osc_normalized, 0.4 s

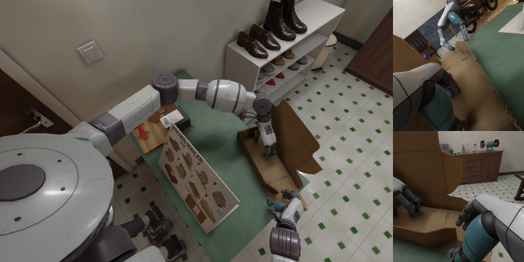R 641 -267 848, 18 54 -82, 95 -33 0, 55, tips 22 20 153, 30 96 155, 6 96 154. L 787 -48 823, 0 0 -100, 23 97 0, 68, tips 21 -14 153, 29 -102 155, 6 -102 155. Base. Camera 308 -216 1735, 26 44 -86, 79 -61 -7

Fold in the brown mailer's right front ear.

[0.251, 0.060, -0.028, 0.000, -0.004, -0.047, 0.07, 0.000, 0.000, 0.000, 0.000, 0.000, 0.000, 0.000, 0.000, 0.000, 0.000, 0.008, -0.071, 0.000, 0.000, 0.000, -0.15, 0.000, 0.000, 0.000, 0.006, -0.005, 0.000, 0.000, -0.006, 0.000, 0.000, 0.000, 0.000]
